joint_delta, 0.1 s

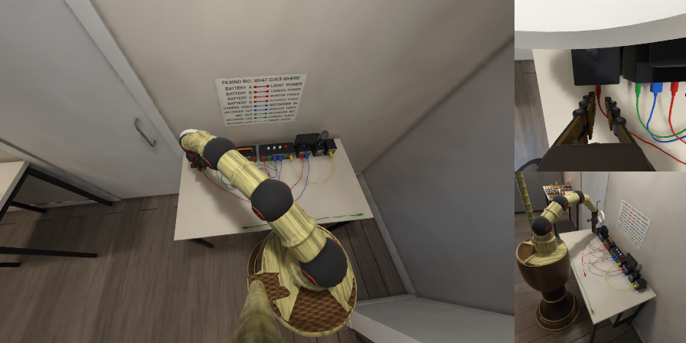R joints -38 65 18 48 -2 47 39, 649 485 67, 3 0 -100, 1 -100 0, 20. Torso joints 378. Base. Head -6 61. Camera 47 194 1050, 48 -6 -88, -11 -99 1

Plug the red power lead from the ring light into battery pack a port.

R510407555599496442562500
